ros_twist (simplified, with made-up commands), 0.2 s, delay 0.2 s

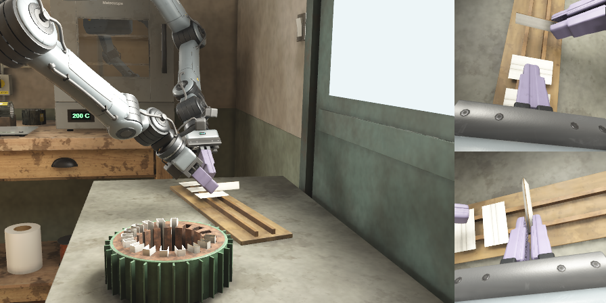R 377 18 67, 51 48 -71, 66 -75 -3, 10. L 339 116 76, 49 -51 -71, -73 -69 0, 0. Base. Camera 785 -1033 353, -32 93 -18, 94 33 1

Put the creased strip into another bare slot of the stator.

right_twist: {linear: {x: 0.027, y: -0.141, z: 0.120}, angular: {x: 0.67, y: 0.63, z: -1.05}}
right_gripper: {position: 0.008}
left_twist: {linear: {x: 0.000, y: 0.000, z: 0.000}, angular: {x: 0.00, y: 0.00, z: 0.00}}
left_gripper: {position: 0.000}
cmd_vel: {linear: {x: 0.000, y: 0.000}, angular: {z: 0.00}}
